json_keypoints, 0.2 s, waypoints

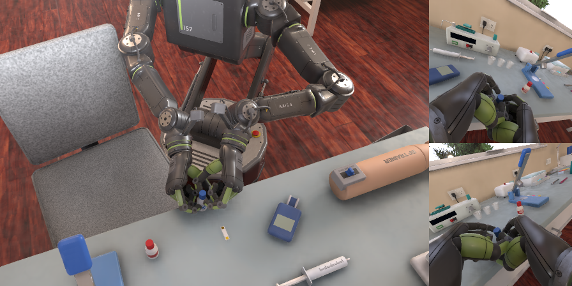R 662 283 15, 22 81 -54, 97 -16 16, 8, tips 17 32 106, 18 65 107, 6 45 62, -10 43 56, -22 41 51. L 668 271 43, 68 -50 -53, -60 -80 -3, 10, tips 17 -29 106, 18 -66 108, 7 -44 74, -10 -40 66, -22 -39 60. Camera 1031 474 720, -59 -27 -76, -41 91 -1
{"right": {"points": [636.0, 185.7, 79.9, 648.7, 285.3, 12.6, 676.3, 280.8, 17.1], "thumb": [17.5, 31.6, 105.9], "index": [17.6, 64.7, 106.8], "middle": [6.1, 45.2, 62.3], "ring": [-9.9, 43.0, 56.0], "little": [-21.6, 41.3, 51.0]}, "left": {"points": [585.7, 330.8, 107.4, 658.5, 258.9, 42.8, 676.8, 283.2, 43.6], "thumb": [17.0, -29.3, 106.3], "index": [17.6, -65.9, 108.2], "middle": [6.6, -43.7, 73.6], "ring": [-10.3, -39.8, 66.2], "little": [-21.6, -39.3, 59.7]}}

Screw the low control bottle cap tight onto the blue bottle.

{"right": {"points": [635.4, 186.8, 80.2, 652.4, 285.4, 13.3, 671.9, 282.2, 16.4], "thumb": [18.6, 41.9, 100.9], "index": [19.2, 55.4, 102.8], "ring": [-10.1, 43.2, 55.7], "little": [-21.2, 41.3, 51.0]}, "left": {"points": [584.7, 328.1, 107.1, 659.9, 259.5, 42.3, 674.4, 279.0, 43.0], "thumb": [18.0, -33.2, 106.3], "index": [18.6, -60.9, 108.2], "middle": [6.6, -43.5, 73.0], "ring": [-10.3, -40.4, 65.4], "little": [-21.4, -39.4, 59.8]}}
